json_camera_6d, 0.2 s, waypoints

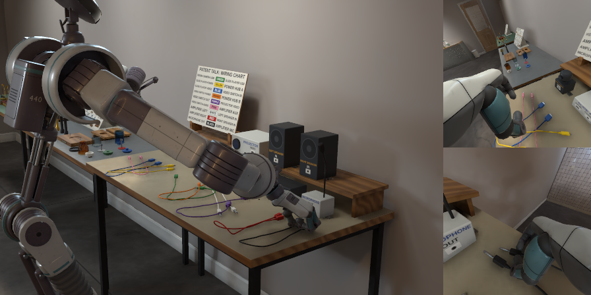R 287 287 1920, 22 82 52, 80 15 -58, 5, tips 24 39 133, 27 73 136, 9 54 93. L -382 -127 2550, 20 90 39, 59 21 -78, 20, tips 24 -30 134, 25 -87 135, 8 -54 93. Base. Camera 1571, 0 -97 -26
{"right": {"position": [0.287, 0.287, 1.920], "rotation": [0.558, -0.548, 0.624, 0.800, 0.153, -0.581], "gripper": 0.005, "thumb": [0.024, 0.039, 0.133], "index": [0.027, 0.073, 0.136], "middle": [0.009, 0.054, 0.093]}, "left": {"position": [-0.382, -0.127, 2.550], "rotation": [0.785, -0.385, 0.486, 0.587, 0.208, -0.783], "gripper": 0.020, "thumb": [0.024, -0.030, 0.134], "index": [0.025, -0.087, 0.135], "middle": [0.008, -0.054, 0.093]}, "base": [0.000, 0.000, 0.000]}

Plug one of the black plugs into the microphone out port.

{"right": {"position": [0.287, 0.287, 1.920], "rotation": [0.557, -0.548, 0.624, 0.800, 0.152, -0.581], "gripper": 0.000, "thumb": [0.024, 0.042, 0.133], "index": [0.027, 0.067, 0.136], "middle": [0.008, 0.054, 0.093]}, "left": {"position": [-0.382, -0.127, 2.550], "rotation": [0.785, -0.385, 0.486, 0.587, 0.208, -0.783], "gripper": 0.020, "thumb": [0.024, -0.030, 0.134], "index": [0.025, -0.087, 0.135], "middle": [0.008, -0.055, 0.093]}, "base": [0.000, 0.000, 0.000]}
